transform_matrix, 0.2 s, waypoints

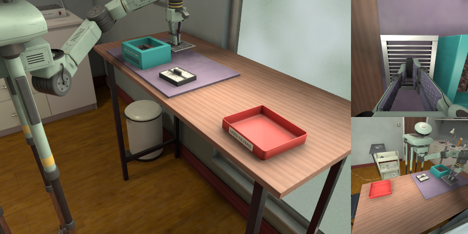R 809 -38 79, 0 0 -100, -100 1 0, 14. Base. Camera -16 -1111 509, 51 67 -54, 79 -61 -1
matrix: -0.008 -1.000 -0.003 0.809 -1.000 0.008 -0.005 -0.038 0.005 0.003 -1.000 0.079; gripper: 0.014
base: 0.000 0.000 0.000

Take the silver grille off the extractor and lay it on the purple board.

matrix: -0.013 -1.000 -0.004 0.809 -1.000 0.013 -0.010 -0.039 0.010 0.004 -1.000 0.040; gripper: 0.024
